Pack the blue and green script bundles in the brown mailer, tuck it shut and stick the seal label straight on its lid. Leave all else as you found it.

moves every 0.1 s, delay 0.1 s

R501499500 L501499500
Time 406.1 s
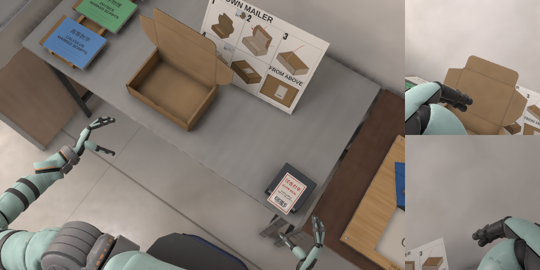C570 R562767281463519591584465541081t513490603i518589604m503590605e544761161 L429776347595528510504522403080t513510603i518411604m503411605e368730264

B500503500
B502510499
L500499501 B503519497
B505528495
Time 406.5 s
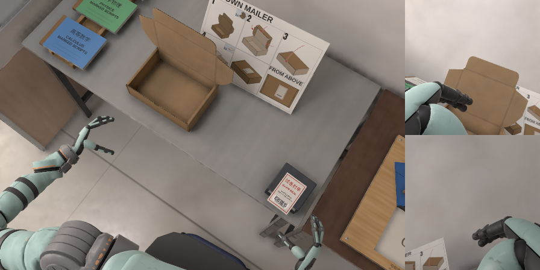C570 R560767282463519591584465541081t513490603i518589604m503590605e540761163 L427776349595529510504523403080t513510603i518411604m503411605e365730267

B506537494
B508545493
B509552492
B510558491
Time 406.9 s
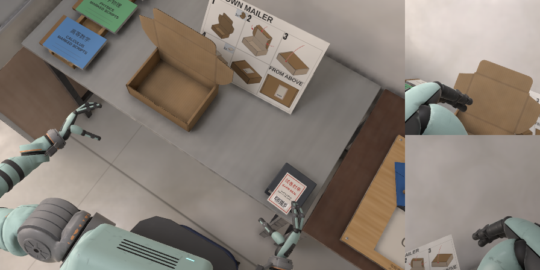C570 R544767293465519592585465539081t513490603i518589604m503590605e523761174 L413776363596528508502522403080t513510603i518411604m503411605e350730282

B510562491
B511564491
B511566490
B511566490
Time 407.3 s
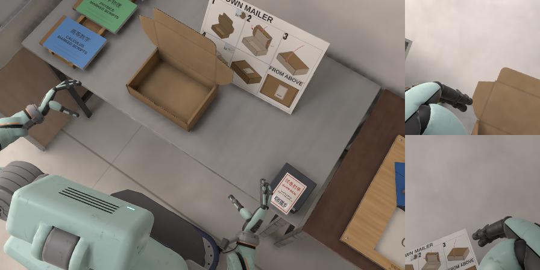C570 R523767309468519593586465537081t513490603i518589604m503590605e499761191 L394776383596528505499522403080t513510603i518411604m503411605e329730304

B511564490
B511562490
B510557491
B509552492
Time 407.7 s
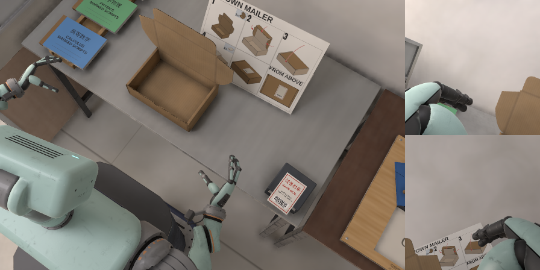C570 R503767326471519594587465534081t513490603i518589604m503590605e476761208 L377777403596528502496522403080t513510603i518411604m503411605e310730326

B507545493
B506537495
B505529496
B503519497
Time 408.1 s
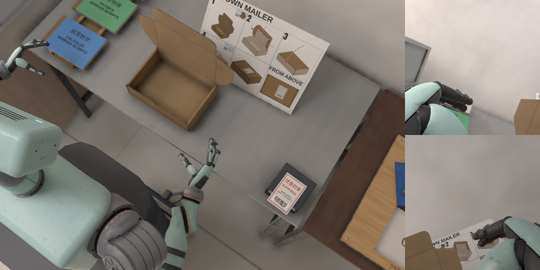C570 R491767336473519594588465533081t513490603i518589604m503590605e462761218 L366777416596528501494522403080t513510603i518411604m503411605e297730339

B501509498
hold
hold
hold
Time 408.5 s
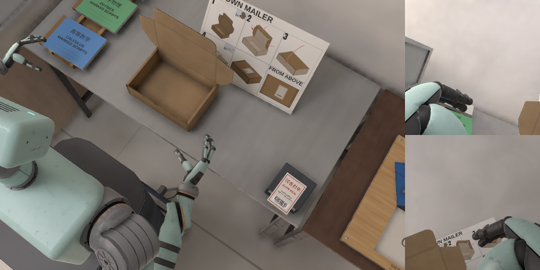C570 R490767337473519594588465532081t513490603i518589604m503590605e460761220 L366776417596528500494522403080t513510603i518411604m503411605e296730341

hold
hold
hold
hold
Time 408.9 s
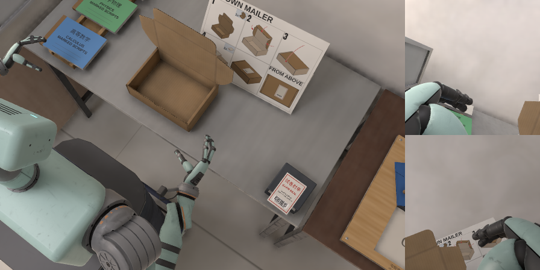C570 R490767337473519594588465532081t513490603i518589604m503590605e459761220 L365777417596528500494522403080t513510603i518411604m503411605e296730341

hold
R502499500 Lt500499500
R504495504500498497500 L501498501503502502500t500494501i500506501m500506500
R506490508499496493500 L500498502507505505500t500489501i500511501m500512500
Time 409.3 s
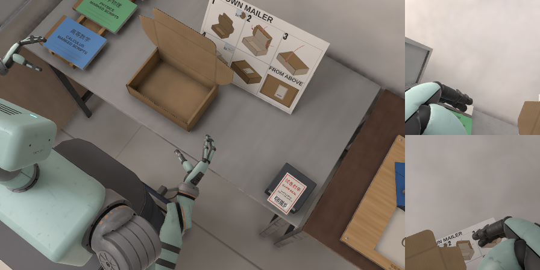C570 R490766338472520594587463533081t513490603i518589604m503590605e461762220 L365776417596529500492524403080t513508604i518413605m503412605e296730342

R511484515498494488500 L501497504512509508500t500485501i500513501m500512500
R515477521498492483500 L502495506516512511500t500487500i500511500m500512500
R518471527498491478500 L502494506521515514500t500489500i500511500m500512500
R520467531498490473500 L501494507524518516500t500490500i500510500m500512500
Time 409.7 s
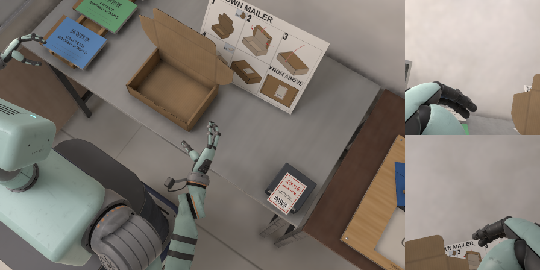C570 R496757347468530590570444544081t513490603i518589604m503590605e481763226 L365776419589546493470544415052t513492605i518428606m503428605e296727348

R521464532497491470500 L501494507526519516500t500494500i500504500m500505500
R521464532498493469500 L501493506526519516500t500496500i500505500m500505500
R520464531499494469500 L501493506526520516500t500496499i500504499m500502499
R518465530499496469500 L501494506527520515500t501484497i500512498m500506499
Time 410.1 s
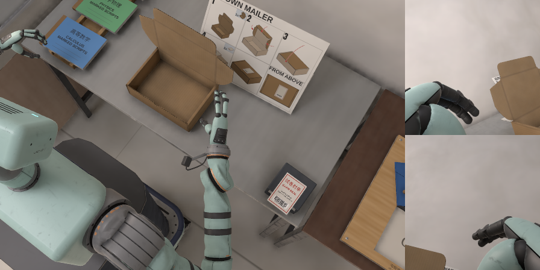C570 R505743361476546585532421552081t513490603i518589604m503590605e511754240 L365774422571569492437559451037t513486604i518436605m503435605e298721358

R516469526499498472500 L501494505527520514500t500497500i500503500m500501500
R513474521500498477500 L500494504526521514500t500503501i500497501
R509481515500499483500 L500494503526521514500
R506487508500500489500 L500494503526521514500i500497500
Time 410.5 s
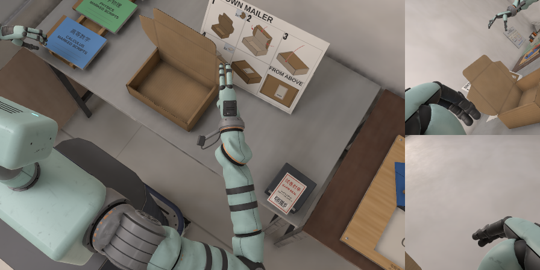C570 R511732372491553584500415553081t513490603i518589604m503590605e526742251 L364773425554584504416554499033t513483605i518437606m503437605e299715365

R503493503501500495500 L500494503526522514500
L500495503526522513500
R500499498500500500500 L500495503526522513500
L500495504525522513500
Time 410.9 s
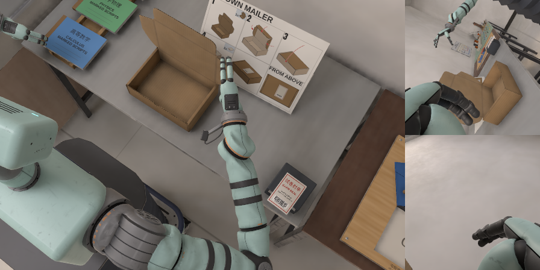C570 R512731373494553585496415553081t513490603i518589604m503590605e528740253 L364772427540589524415526545035t513484605i518436605m503437605e301707370

L499495504525523513500
L499495503525523514500
L499496503524523514500
L499496503523523514500
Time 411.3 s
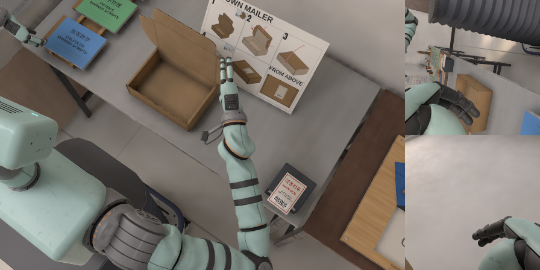C570 R512731373494553585496415553081t513490603i518589604m503590605e528740253 L363771430534583544436486575035t513484605i518436605m503437605e302699373

L499496503523524514500
L499496504523524515500
L498496504523523516500
L498495504522523516500
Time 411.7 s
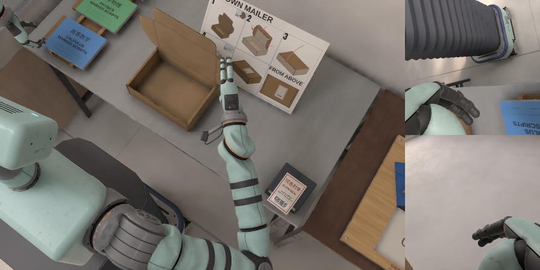C570 R512731373494553585497415553081t513490603i518589604m503590605e528740253 L362770433535572560473447580035t513484605i518436605m503437605e305689375

L498495504522524516500
L498496504521523516500
L498497503518519515500
L499497503515516513500
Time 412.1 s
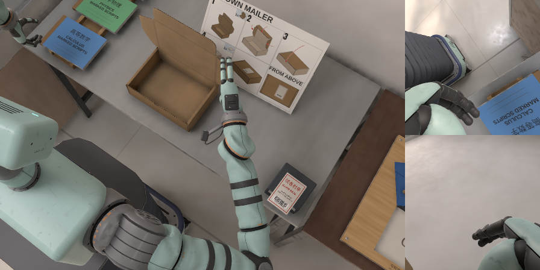C570 R512731373494553585497415553081t513490603i518589604m503590605e528740253 L362768435541561568515422561035t513484605i518436605m503437605e307683377

L499497502511512510500
L499497501508507506500
L499498500504503503500
hold
